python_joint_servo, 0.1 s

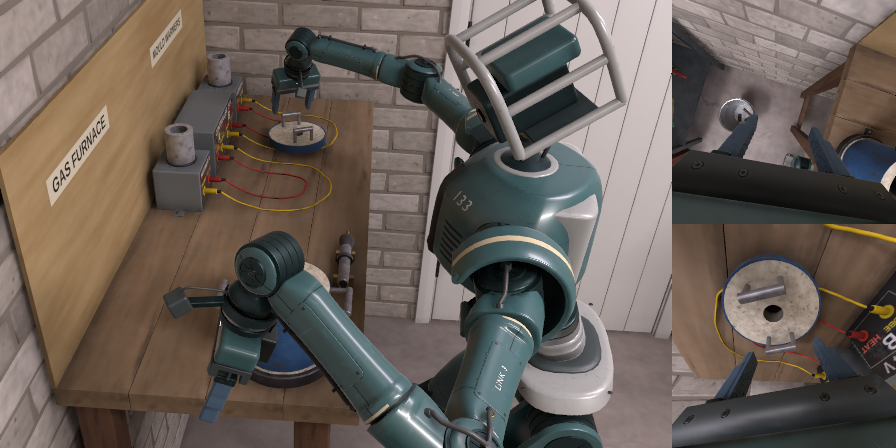R joints 96 62 -89 50 71 -82 48, 538 -644 99, 18 -34 -92, 86 51 -2, 78. L joints 76 80 -44 109 -95 105 34, 420 435 204, 35 7 -93, 17 -99 -1, 71. Torso joints 317. Base. Camera 191 1064 887, 11 -83 -55, -99 -15 3
right.servo_j([1.669, 1.083, -1.548, 0.881, 1.235, -1.427, 0.832])
right.gripper.move(0.078)
left.servo_j([1.328, 1.402, -0.765, 1.903, -1.656, 1.830, 0.600])
left.gripper.move(0.071)
torso.move(0.317)
base.move(0.000, 0.000, 0.000)

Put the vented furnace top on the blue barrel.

right.servo_j([1.661, 1.081, -1.547, 0.867, 1.236, -1.419, 0.828])
